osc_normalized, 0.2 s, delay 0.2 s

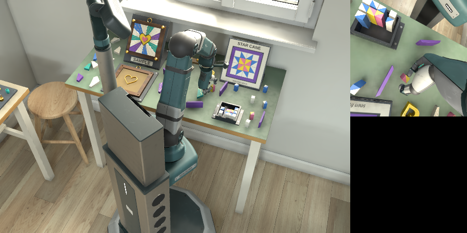R 468 173 806, 60 5 -80, -79 -6 -60, 11, tips 16 23 124, 19 57 108, 6 40 64. Base. Camera -520 -737 2108, 42 51 -75, 76 -64 0

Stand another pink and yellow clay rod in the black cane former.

[0.000, 0.000, 0.000, 0.000, 0.000, 0.000, 1.00, 0.004, 0.035, -0.006, 0.000, 0.000, 0.000, 0.000, 0.000, 0.000, 0.000, 0.000, 0.000]
